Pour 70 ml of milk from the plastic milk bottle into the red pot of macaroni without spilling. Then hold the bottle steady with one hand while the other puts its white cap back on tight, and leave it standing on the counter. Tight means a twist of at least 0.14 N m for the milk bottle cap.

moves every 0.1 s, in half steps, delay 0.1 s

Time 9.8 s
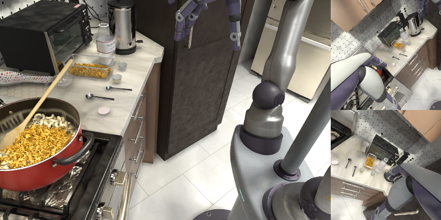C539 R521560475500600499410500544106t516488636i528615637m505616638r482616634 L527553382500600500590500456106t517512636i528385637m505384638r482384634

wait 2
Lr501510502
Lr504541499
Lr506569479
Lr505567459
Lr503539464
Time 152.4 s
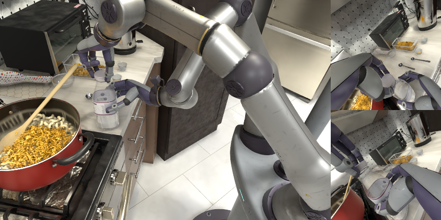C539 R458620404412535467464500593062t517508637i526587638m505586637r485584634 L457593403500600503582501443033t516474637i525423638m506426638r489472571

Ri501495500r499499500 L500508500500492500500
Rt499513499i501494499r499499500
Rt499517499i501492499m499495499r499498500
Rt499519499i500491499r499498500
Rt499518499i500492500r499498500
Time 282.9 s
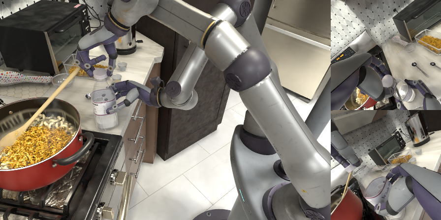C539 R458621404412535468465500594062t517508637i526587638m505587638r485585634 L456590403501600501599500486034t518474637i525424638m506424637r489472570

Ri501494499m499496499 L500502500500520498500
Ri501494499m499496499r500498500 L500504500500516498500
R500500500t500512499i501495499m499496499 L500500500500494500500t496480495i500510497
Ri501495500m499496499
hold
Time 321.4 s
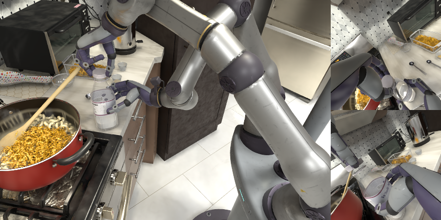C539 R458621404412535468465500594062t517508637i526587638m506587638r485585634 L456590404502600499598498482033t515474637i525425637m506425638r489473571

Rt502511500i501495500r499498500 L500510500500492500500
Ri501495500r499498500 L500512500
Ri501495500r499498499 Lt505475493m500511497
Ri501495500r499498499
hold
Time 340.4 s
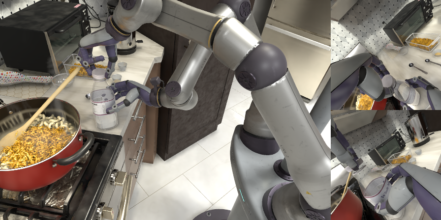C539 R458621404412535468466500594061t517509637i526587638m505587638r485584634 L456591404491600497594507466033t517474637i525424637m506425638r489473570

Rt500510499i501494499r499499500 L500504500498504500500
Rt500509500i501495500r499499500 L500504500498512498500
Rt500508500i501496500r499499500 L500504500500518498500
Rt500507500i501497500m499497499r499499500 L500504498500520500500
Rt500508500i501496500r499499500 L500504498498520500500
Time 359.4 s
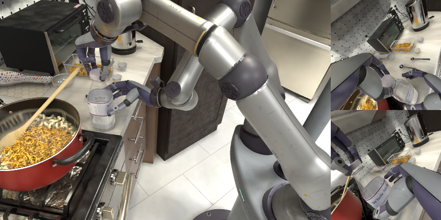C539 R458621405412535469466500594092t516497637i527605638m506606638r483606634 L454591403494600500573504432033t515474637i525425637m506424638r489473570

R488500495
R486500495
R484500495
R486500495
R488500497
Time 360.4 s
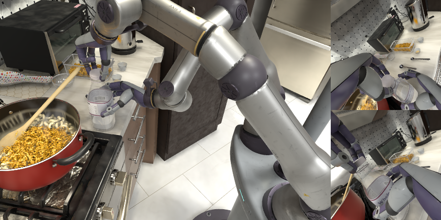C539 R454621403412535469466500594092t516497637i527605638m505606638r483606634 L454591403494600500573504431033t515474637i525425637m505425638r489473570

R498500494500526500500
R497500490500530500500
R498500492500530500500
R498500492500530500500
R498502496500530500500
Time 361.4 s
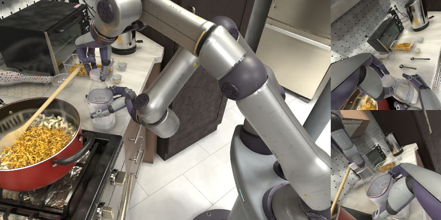C539 R453621402407535512512500599098t516494637i528608638m505609638r483609634 L454591403494600500573504431033t516474637i525424637m506425638r489473570

hold
Rt500504500i500497500m500497500r500499500
Rt500509500i499491500m500491500r501493499
Rt500512500i499488500m500488500r501490499
Rt500512500i499488500m500488500r501489500
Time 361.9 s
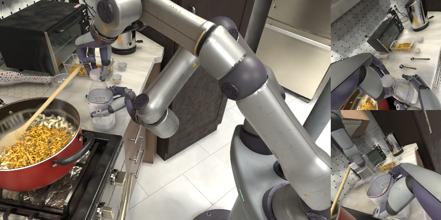C539 R453621402407535511512500599081t517503637i527600638m506600638r484602634 L454591403494600500573504431033t516474637i525424637m506425638r489473570

Rt500511500i499488500m500488500r501488500
Rt500505500i500498500m500499500r501493500
Rt500510500i500497500m500499500r500496500
Rt501516499i500494500m500497499
Ri500493500
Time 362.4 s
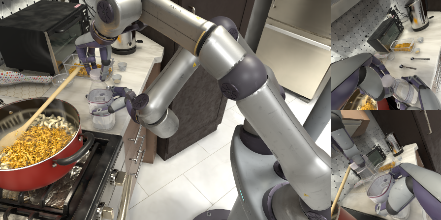C539 R453621402407535511512500599067t516510637i526593638m505594638r484593634 L454591403494600500573505431033t516474637i525424637m505425638r489473570

Rt501517499i499490500m500493499
Ri499490499r500497500
Rm500493499
Rr500497500
hold
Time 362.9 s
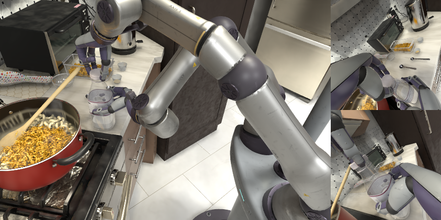C539 R453621402407535511512500599062t516512637i526590638m505591637r485591634 L454591403494600500572505431033t516474637i525424637m506425638r489473570

L500506500
L502502500
L502496502496500498500
R500500502500498500500 L502494502496498500500
R504500504500486500500 L504494502498486502500
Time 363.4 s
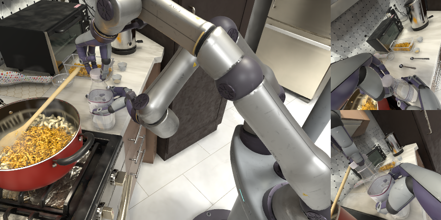C539 R453621402407535511511500599061t517513637i526590638m505591637r485591634 L455590403494600498573503432033t516473637i525424637m505424639r489473570

R508498506500474502500m500496500r500497500 L508494502498474502500
R511498509500468500500 L510496507500470502500
R510498507500466500500 L510498505502468502500
R512498507500468500500 L510498503500466502500
R510500507500468500500 L508500504500466502500t503475493i500512497m499513495
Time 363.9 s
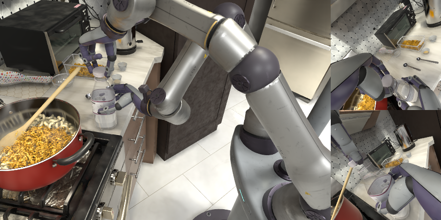C539 R456621403408535484483500598061t517513637i526590638m506591638r485590634 L457589404494600497589504455033t517473637i525424637m506424639r489473570

R509500510500468500500 L510500505500468502500t504472491i500514496m499515494
R509500510500468500500 L510500503500468502500i500514496
R510500507500468500500 L510500503502468502500i500514496m499514495
R510500507500470498500t500513499i500494500 L508500504502470500500t502472491i500514496m499514495
R506502504500482498500i500494500m500497500 L504500502500480500500
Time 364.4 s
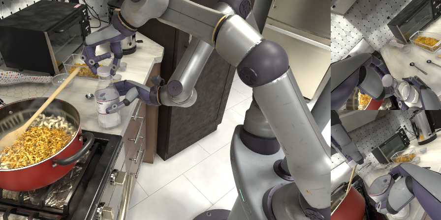C539 R458621404417535457454500589061t517513637i526590638m506591638r485590634 L460589405494600496599506484032t518473637i525424637m506425638r489473570

R502502502500494500500i500494500 Lt500475493i500513497m499512496
Ri500494500 Lt500481495i500510498m499510497
L500500500i500510498m499510497
Li500510497m499510496
Lt500481495i500510497m499511496
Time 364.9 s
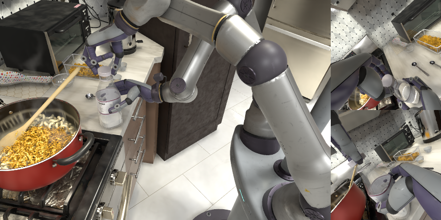C539 R459621404418535455451500587061t517513637i526590638m506591638r485590634 L460589405494600495599506487033t518473637i525423637m506424639r489473570

hold
Rt500514498i500493499m500496499
hold
hold
Rt500507500i500497500m500498500r500499500
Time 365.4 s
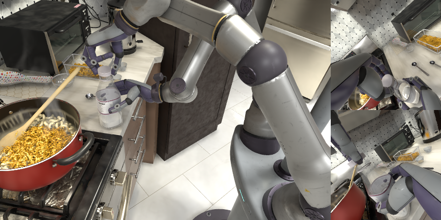C539 R459621404418535455452500587061t517513637i526590638m505591638r485590634 L460589405494600495599506487033t518473637i525423637m505424639r489473570

Rt500500501i500500501m500500501r500501500
Rt500499500i500501500m500501500
Rt500499500i500502500m500502500r500502500
Rt500499500i500502500m500502500r500502500
Rt500498500i500502500m500503500r500503500
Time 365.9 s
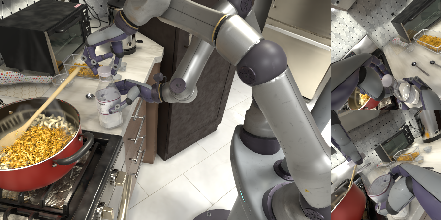C539 R459621404418535455452500587067t517510637i526593638m505594638r484593634 L460589405494600495599506487033t518473637i525423637m506424639r489473570

Ri500502500
Lt499480495i500510498m499510496
Rm500499500
Rm500499500
hold
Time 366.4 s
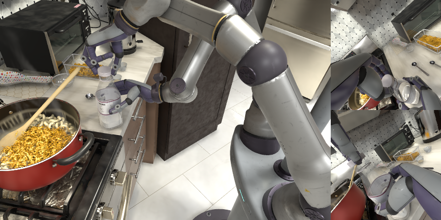C539 R459621404418535455452500587070t517508637i526595638m506595638r484595634 L460589405494600495599506487033t516473637i525424637m505424639r489473570

hold
hold
hold
hold
hold
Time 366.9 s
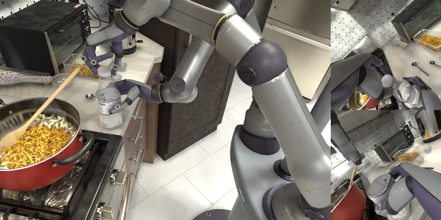C539 R459621404418535455452500587070t517508637i526595638m505595638r484595634 L460589405494600495599506487033t516473637i525424637m506424639r489473570

hold
Rt500501500
hold
hold
L504502502498500504500
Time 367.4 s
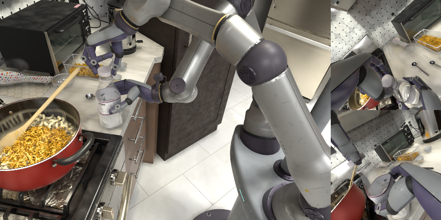C539 R459621404418535455452500587070t517508637i526595638m506595638r484595634 L460589405494600495599506487033t516473637i525424637m506424639r489473570

L506504502498500506500
Rt499502500 L506506502498500506500t502480495i500509498m499511496
L502506500500500506500
hold
hold
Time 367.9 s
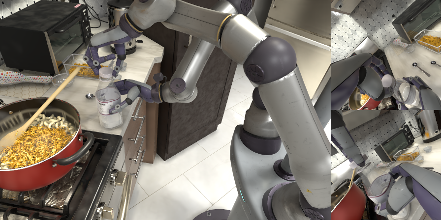C539 R459621404418535455452500587070t516508637i526595638m506595638r484595634 L461590405489599495599511487033t516473637i525423637m505424639r489473570

L498500500
L496502500
L496502500
hold
Rm500500499 L498502500500500498500
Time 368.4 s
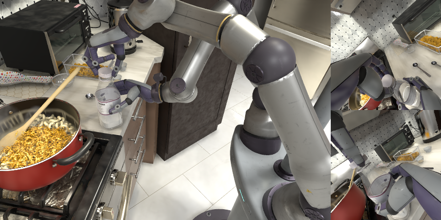C539 R459621404418535455452500587070t516509637i526595638m506595638r484595634 L460590405489599495599511487033t516473637i525424637m506424638r489473570

Rt500501499 L498502500500500496500
L498502500500500494500
Rm500499500 L498504500t502479495i500510498m499512496
Rt500501500i500499500 L498504500500500496500t502477494i500511498m499512496
Lt502474493i500512497m499514495
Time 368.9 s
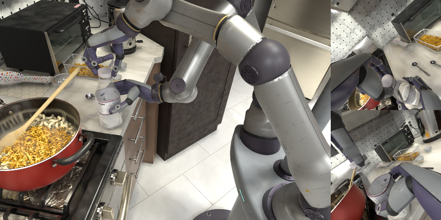C539 R459621404418535455452500587070t516509636i526595638m505596637r484595634 L460591405493600495599507487033t517473637i525424637m506424638r489473570

Rt500501501 Lt503472491i500513496m499515494
Rm500499500 Li500513496
Li500513496
Li500513497
Rm500498501
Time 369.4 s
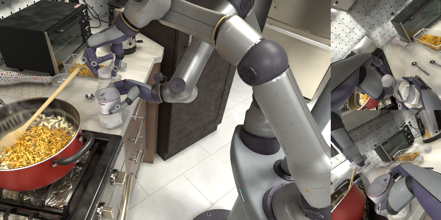C539 R459621404418535455452500587070t516509637i526595638m505595638r484595634 L460591405493600495599506487032t517473637i525424637m506425638r489473570

hold
Ri500499500
Rt501501500
hold
L500504500500506498500
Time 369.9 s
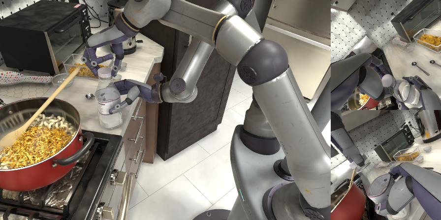C539 R459621404418535455452500587070t517509637i526595638m505595639r484595634 L460591405493600495599506487032t517473637i525424637m506424638r489473570

Rm500499499 L500504500500512498500
Rt500501500i500498500 L500502500500514498500
L500502500500514500500t500473492i500514497
L500502500500514500500
L500502500500514498500
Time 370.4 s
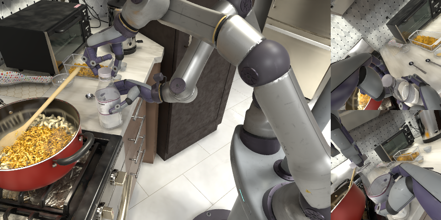C539 R459621404418535455452500587070t517509637i526594638m505595638r484595634 L460591405493600495597505475032t517473637i525424638m506424638r489473570

L498502500500512498500
L498502500498512500500
L500502500498514500500
L500502500500514498500
Ri500499500 L500502500500514498500
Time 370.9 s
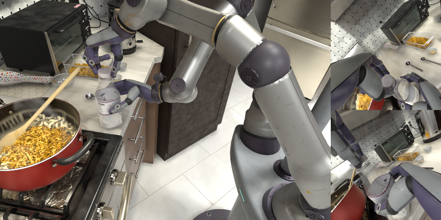C539 R459621404418535455452500588069t517509637i526594638m505595638r484595634 L460591405494600495593504463033t517473637i525424638m506425638r489473570

L500502500500514500500
L500502498500514500500
L500502498500514498500
L500502500500514498500
L500502500500514498500
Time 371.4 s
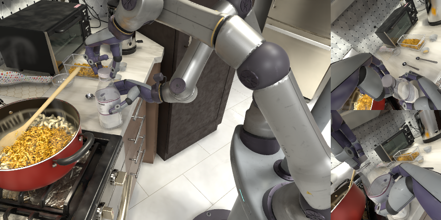C539 R459621404418535455452500588069t517509637i526594638m506595638r484595634 L460591405494600496587503451033t517473637i525424638m505425638r489473570

L500502500500514498500
Rm500499501 L500502500500512498500
hold
hold
Rt499501500 L500502500500502500500
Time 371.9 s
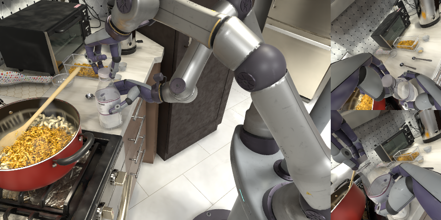C539 R459621404418535455452500588069t517509637i526594638m505595639r484595634 L460591405494600496583503444033t517473637i525424638m505425638r489473570

hold
Rm500500499
hold
Rt500501499 L500500500500500502500
L502498498500500504500
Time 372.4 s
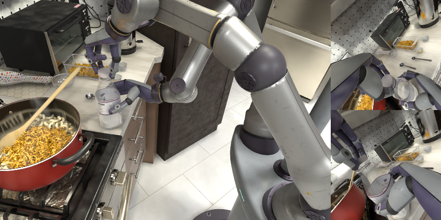C539 R459621404418535455452500588070t516508637i526594638m506595638r484595634 L460591405493600496582503443033t517473637i525424638m505425638r489473570

L504500498501498510500
Ri500499500 L504500500503500514500
Ri500500499 L506502500501502512500
Rt500502501i500501500 L502502500501500510500
Ri500501500
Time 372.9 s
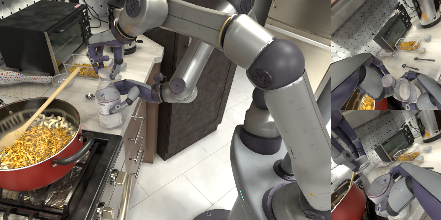C539 R459621404418535455452500587070t516508636i526594638m506595638r484595634 L460591405484599497581512443033t517473637i525424638m506424638r489473570

L496502500
hold
L496502498
Ri500499500
L498504500
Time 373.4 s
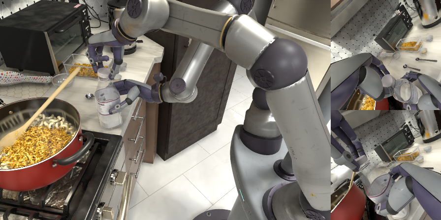C539 R459621404418535455452500587070t517509637i526595638m505595638r484595634 L460591405483598497581512443033t517473637i525424638m506425638r489473570

hold
Rt500501500
hold
Rm500499501
hold
